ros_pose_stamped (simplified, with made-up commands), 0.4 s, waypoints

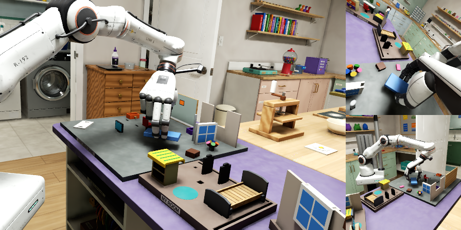R 460 443 69, 0 -1 -100, -16 -99 1, 47, tips 21 31 177, 34 100 178, 9 99 178, -14 60 80, -31 60 72. Base. Camera 473 -488 378, 2 97 -26, 100 1 10
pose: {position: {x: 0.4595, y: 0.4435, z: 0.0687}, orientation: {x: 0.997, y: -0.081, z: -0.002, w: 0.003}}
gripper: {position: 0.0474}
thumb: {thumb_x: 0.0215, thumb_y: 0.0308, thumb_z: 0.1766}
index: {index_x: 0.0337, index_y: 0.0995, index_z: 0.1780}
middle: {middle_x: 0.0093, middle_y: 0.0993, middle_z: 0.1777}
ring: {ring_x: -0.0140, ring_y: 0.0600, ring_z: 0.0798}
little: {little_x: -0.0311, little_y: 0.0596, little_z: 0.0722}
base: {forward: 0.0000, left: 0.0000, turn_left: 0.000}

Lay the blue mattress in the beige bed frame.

pose: {position: {x: 0.4840, y: 0.3995, z: 0.0975}, orientation: {x: 1.000, y: -0.027, z: -0.002, w: 0.003}}
gripper: {position: 0.0328}
thumb: {thumb_x: 0.0223, thumb_y: 0.0426, thumb_z: 0.1747}
index: {index_x: 0.0331, index_y: 0.0945, index_z: 0.1771}
middle: {middle_x: 0.0091, middle_y: 0.0929, middle_z: 0.1760}
ring: {ring_x: -0.0150, ring_y: 0.0618, ring_z: 0.0789}
little: {little_x: -0.0306, little_y: 0.0596, little_z: 0.0721}
base: {forward: 0.0000, left: 0.0001, turn_left: 0.000}
